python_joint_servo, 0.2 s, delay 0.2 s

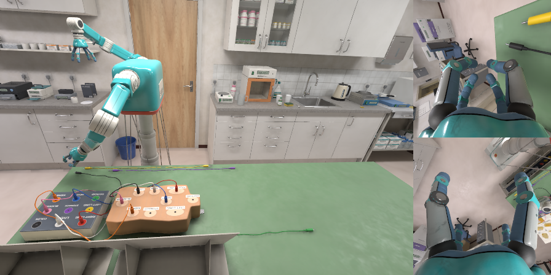R joints 104 45 -53 91 113 -115 -13, 398 -125 1448, -1 0 -100, 0 100 0, 126, tips 0 -73 123, 72 0 123, 0 72 123, -72 0 123. L joints 1 75 -55 117 155 31 -42, 359 385 960, 75 -16 -64, -60 -59 -55, 27, tips 0 20 123, 20 0 123, 0 -20 123, -20 0 123. Torso joints 668. Base. Camera -309 1350 1625, -10 -88 -47, -100 9 5
right.servo_j([1.817, 0.782, -0.932, 1.580, 1.971, -2.012, -0.231])
right.gripper.move(0.126)
right.move_thumb(0.000, -0.073, 0.123)
right.move_index(0.072, 0.000, 0.123)
right.move_middle(0.000, 0.072, 0.123)
right.move_ring(-0.072, 0.000, 0.123)
left.servo_j([0.020, 1.306, -0.961, 2.039, 2.701, 0.535, -0.736])
left.gripper.move(0.027)
left.move_thumb(0.000, 0.020, 0.123)
left.move_index(0.020, 0.000, 0.123)
left.move_middle(0.000, -0.020, 0.123)
left.move_ring(-0.020, 0.000, 0.123)
torso.move(0.668)
base.move(0.000, 0.000, 0.000)

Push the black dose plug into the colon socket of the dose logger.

left.servo_j([-0.001, 1.126, -0.982, 1.879, 2.584, 0.529, -0.724])
left.move_thumb(0.000, 0.021, 0.123)
left.move_index(0.021, 0.000, 0.124)
